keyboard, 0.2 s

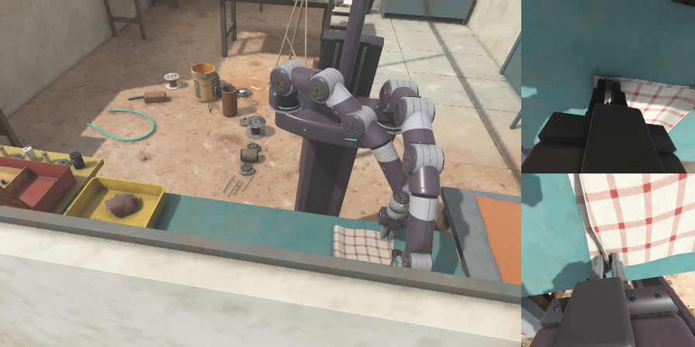R 489 1013 776, -1 100 0, -98 -1 18, 16. L 439 1012 517, 0 100 1, -98 0 18, 16. Base. Camera 1032, 2 68 73, 100 -3 0

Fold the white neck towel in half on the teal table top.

-
